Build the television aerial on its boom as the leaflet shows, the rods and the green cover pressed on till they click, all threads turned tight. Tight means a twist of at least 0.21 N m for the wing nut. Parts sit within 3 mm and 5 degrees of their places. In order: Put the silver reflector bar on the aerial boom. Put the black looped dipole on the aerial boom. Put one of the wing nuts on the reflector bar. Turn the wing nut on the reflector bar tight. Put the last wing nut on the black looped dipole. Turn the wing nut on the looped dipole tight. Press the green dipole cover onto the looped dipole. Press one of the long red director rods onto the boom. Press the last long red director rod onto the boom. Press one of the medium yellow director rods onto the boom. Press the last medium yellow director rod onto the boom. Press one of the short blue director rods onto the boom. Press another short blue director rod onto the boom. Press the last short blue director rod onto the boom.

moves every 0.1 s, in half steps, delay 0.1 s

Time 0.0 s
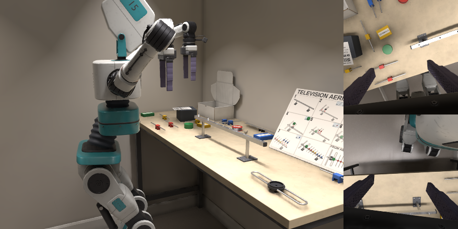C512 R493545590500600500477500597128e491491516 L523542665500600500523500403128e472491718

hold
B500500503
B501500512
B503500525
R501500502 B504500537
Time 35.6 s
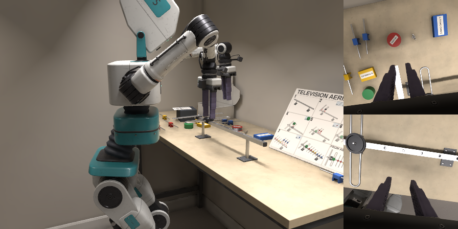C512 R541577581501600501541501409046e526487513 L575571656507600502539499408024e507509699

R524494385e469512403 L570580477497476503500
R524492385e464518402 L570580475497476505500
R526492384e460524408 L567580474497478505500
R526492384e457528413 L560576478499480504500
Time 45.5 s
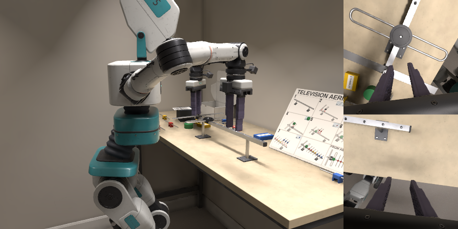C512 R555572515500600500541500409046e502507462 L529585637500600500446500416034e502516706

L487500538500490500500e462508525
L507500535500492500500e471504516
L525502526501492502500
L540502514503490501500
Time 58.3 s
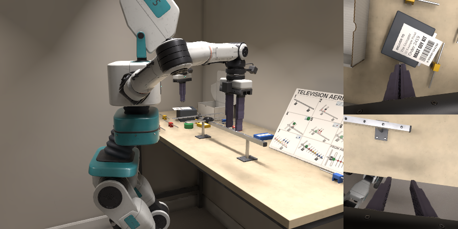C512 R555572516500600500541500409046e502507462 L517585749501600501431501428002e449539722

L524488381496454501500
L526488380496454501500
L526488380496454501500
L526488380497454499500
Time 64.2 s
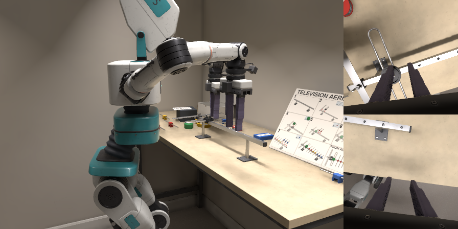C512 R555572516500600500541500409046e502507462 L550585616500600501523501403034e522514685

L453500492498492501500
L457500510498492501500e483490520
L472500524500492500500
L490500535501490502500
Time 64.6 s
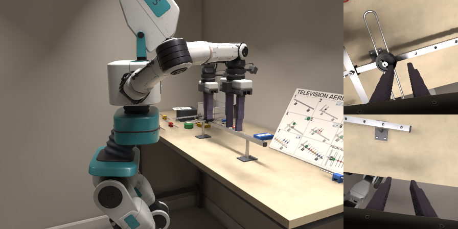C512 R555572515500600500541500409046e502506462 L542585614501600500528500404034e520512686

L510500539501490502500
L529502537501492502500
L544502526501492502500
L552502512502490499500
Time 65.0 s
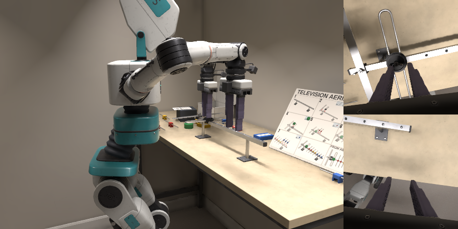C512 R555572516500600500541500409046e502506462 L543585621500600500535500406034e517513692

L546502492501492497500
L530500476501492497500
L512498467500492500500
L491498461499492498500
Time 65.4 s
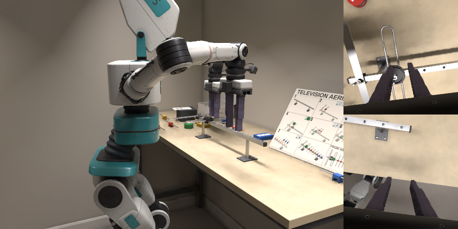C512 R555572516500600500541500409046e502506462 L551585621499600500541501409034e520514688

L472500465499492498500
L457500478500492500500e498486494
L455500491498490501500
L463500510500490500500
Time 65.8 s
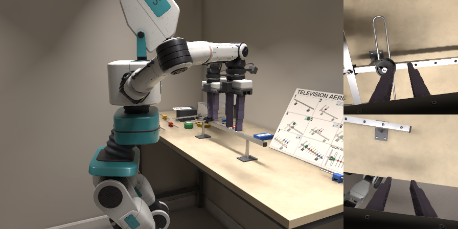C512 R555572516500600500541500409046e502507462 L547585614500600501546501411034e522512684

L475500527500492500500
L493500538498492501500
L511500541501490502500
L533502538501490502500
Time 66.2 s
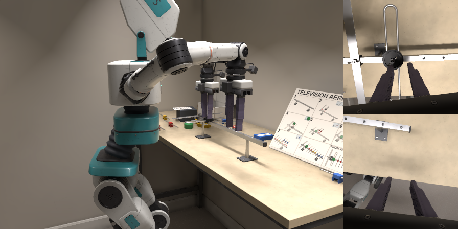C512 R555572515500600500541500409046e502507462 L542585618501600500552499415034e518512690

L545502528501492502500
L548500512502492499500
L539500490502492499500
L525500473499492498500
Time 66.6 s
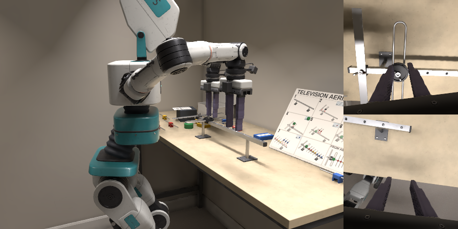C512 R555572516500600500541500409046e502507462 L550585624499600500558500418034e517514691

L509500463499492498500
L487500460499492498500e512484473
L469500464499492498500e506484481
L458500474500490500500
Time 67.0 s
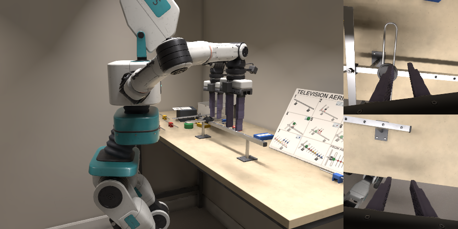C512 R555572516500600500541500409046e502507462 L552585617500600500563501422034e521512685

L458500493500490500500
L467500515498492501500
L480500530498492501500
L496502541501492502500
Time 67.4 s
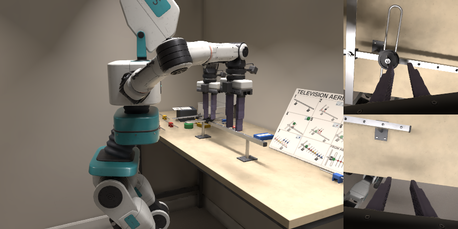C512 R555572515500600500541500409046e502506462 L544585615501600500568500426033e520511686

L515502546501490502500
L532502540501490502500
L543500528500492500500
L542500507500492500500
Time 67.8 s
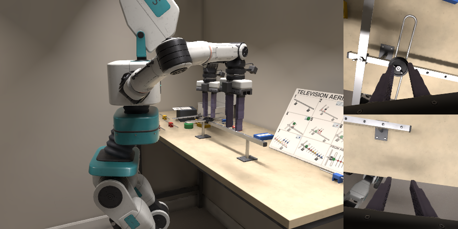C512 R555572516500600500541500409046e502507462 L546585624500600500573500431034e516513692

L536500486502492499500
L522500470502492499500e519490469
L504500459499492498500e517488469
L484500457499492498500e513490475
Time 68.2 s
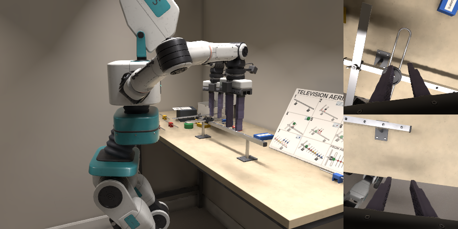C512 R555572516500600500541500409046e502507462 L553585622499600501577501436034e519513688

L471500463499492498500e507490483
L461500477498490501500
L461500498500490500500
L468500519500492500500
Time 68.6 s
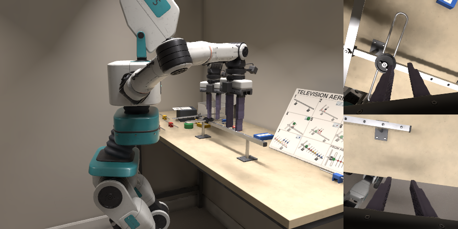C512 R555572515500600500541500409046e502507462 L548585615500600500581500441034e521511684

L481500531499492503500
L498500545499490503500
L517500547500492500500
L533502542502492499500
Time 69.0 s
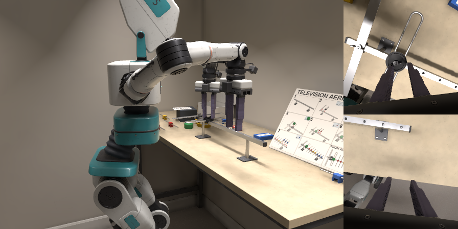C512 R555572515500600500541500409046e502507462 L544585620500600499584500447034e517511691

L540502527501492502500
L539500502501492502500
L532500483502492499500
L519500467501490497500
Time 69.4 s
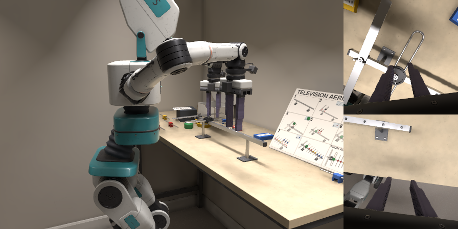C512 R555572516500600500541500409046e502507462 L551585626499600500588501452034e516513692

L503500457499490498500e519486467
L483500455499492498500
L471500461499492498500
L464500480498492501500
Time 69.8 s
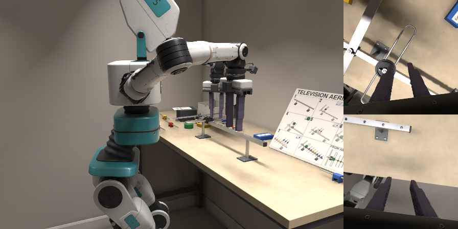C512 R555572516500600500541500409046e502507462 L552586618500600501591500458034e520511685

L465500501498492501500
L471500522498490501500
L481500538501490502500
L497500549501492502500
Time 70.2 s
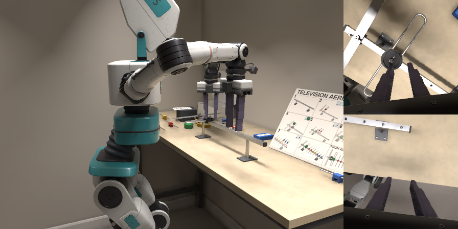C512 R555572516500600500541500409046e502507462 L546586617501600500593499464033e519510687

L505500542501494502500
L499500517
L489502493
L491500490
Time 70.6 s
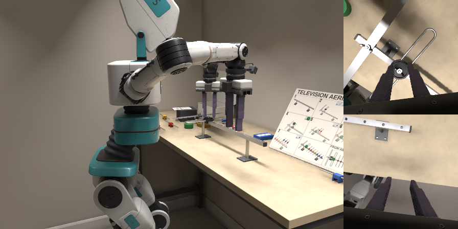C512 R555572516500600500541500409046e502507462 L545586625500600499595500468034e515511693

hold
L500500500
hold
L500500500500498500466
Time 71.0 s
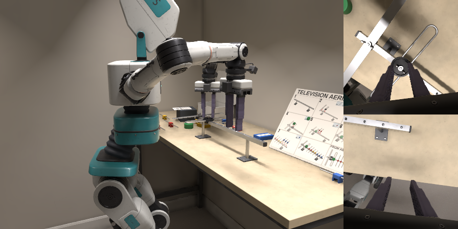C512 R555572516500600500541500409046e502507462 L544586624500600500595500468034e515511692

L500500500
L500500500500500500500
hold
hold
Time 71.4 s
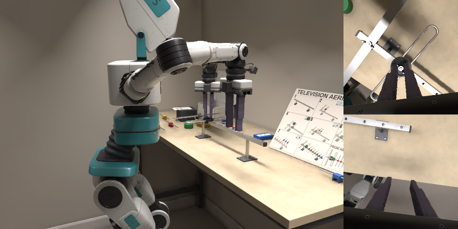C512 R555572516500600500541500409046e502507462 L544586624500600500595500469005e515511692

hold
L502500499500516500500
L502500499500552500500e502502499
L502500499500582500500
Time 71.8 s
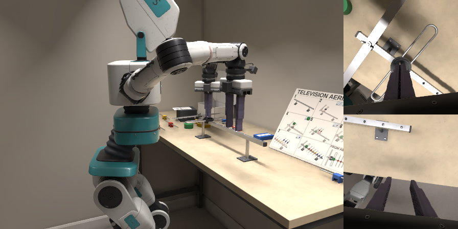C512 R555572516500600500541500409046e502507462 L544586624500600500593500464002e515511692

L502500499500594500500
L502500499500596500500
L502500499500592500500e503510501
L502500499500586500500
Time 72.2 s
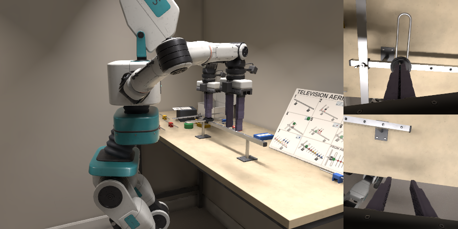C512 R555572516500600500541500409046e502507462 L544586623500600501552501415002e516514693

L502500499500576500500
L502500499498558501500
L502500499498532501500
hold
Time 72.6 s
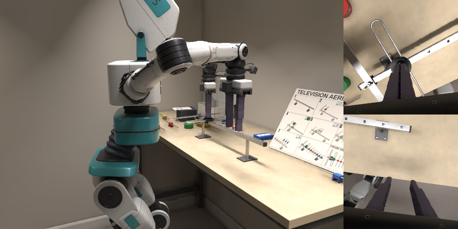C512 R555572516500600500541500409046e502507462 L544586623500600500502500400002e516516693

hold
L500500500500500500500
hold
hold
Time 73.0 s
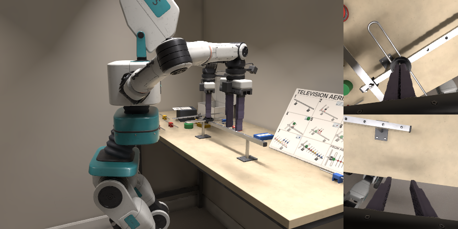C512 R555572516500600500541500409046e502507462 L544586623500600500499500400002e516516693

hold
L500500500500502500540
L502500499500500500540
L502500499500498500540
L500500500500498500540
L498498501500500500540
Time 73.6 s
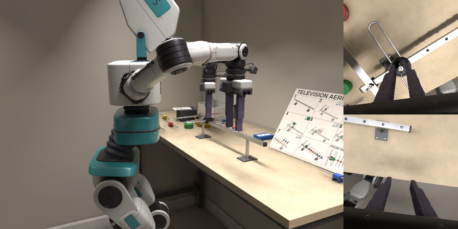C512 R555572516500600500541500409046e502507462 L544586623500600500501500400034e516516693

L498480501500506500500
L498460507500508500500
L490448533500508500500
L478450562500506500500
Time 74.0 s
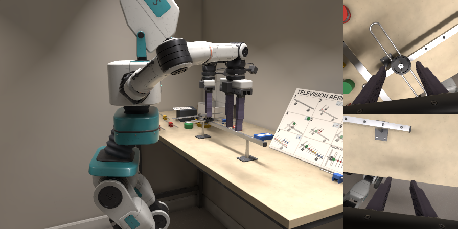C512 R555572516500600500541500409046e502507462 L544581624500600500498500400074e516515694

L469474586500504500500
L464498598500506500500
L464510602501506502500e413528568
L464512602503506501500e410528559
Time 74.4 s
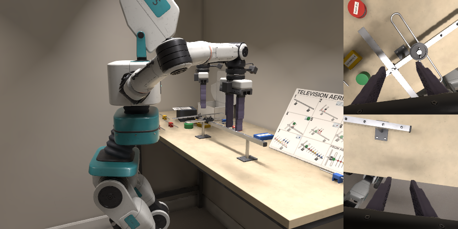C512 R555572516500600500541500409046e502507462 L538575641501600499493499400074e502517707

L463518600503506501500
L462528598503504501500
L466544591503504501500
L470560583502504499500
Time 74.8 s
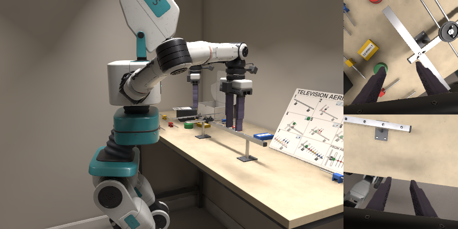C512 R555572516500600500541500409046e502507462 L530579663500600500489500401074e481525719

L475574573500504500500
L477580564501504502500
L483568545
L490548528502502499500
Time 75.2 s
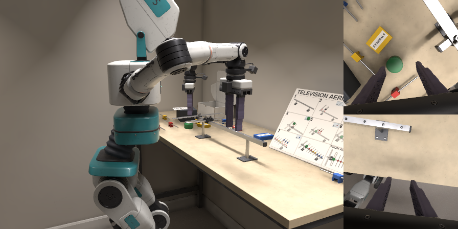C512 R555572516500600500541500409046e502507462 L524594679500600499486499401074e463534723

L495524512
L499508504
hold
hold
